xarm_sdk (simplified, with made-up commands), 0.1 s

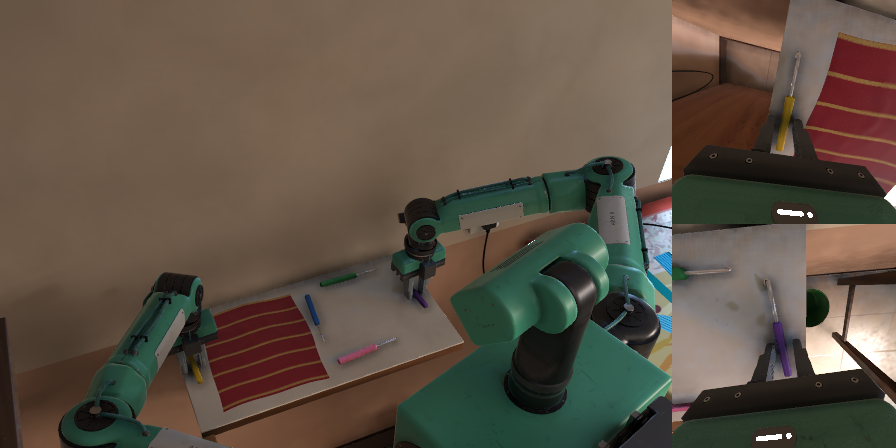R 539 -287 12, 0 0 -100, -17 -99 0, 26. L 670 209 13, 1 -1 -100, -23 -97 1, 26. Camera -227 563 1184, 59 -48 -65, -63 -78 1
right.set_servo_cartesian([539.1, -286.9, 12.0, 180.0, 0.0, -9.9])
right.set_gripper_position(202)
left.set_servo_cartesian([670.4, 209.1, 13.0, 179.7, -0.6, -13.1])
left.set_gripper_position(204)

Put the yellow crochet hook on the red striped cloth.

right.set_servo_cartesian([538.8, -287.2, 9.1, 179.8, -0.1, -9.9])
right.set_gripper_position(203)
left.set_servo_cartesian([670.2, 208.8, 8.3, 179.7, -0.6, -13.1])
